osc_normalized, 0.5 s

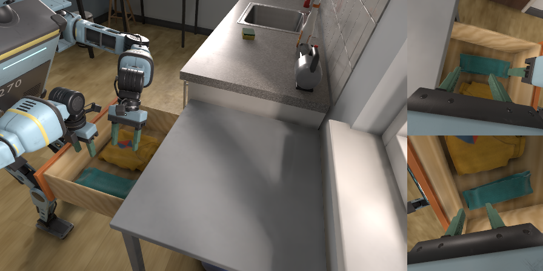R 407 -101 785, 0 2 -100, 100 -1 0, 48. L 548 -69 840, 1 -43 -90, -100 -2 -1, 64. Base. Camera 931 -570 1437, -17 72 -67, 95 30 8

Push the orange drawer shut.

[-0.002, 0.007, 0.026, 0.012, -0.001, 0.002, 0.19, -0.009, 0.027, 0.034, 0.000, 0.000, 0.000, -0.16, 0.000, 0.000, 0.000]
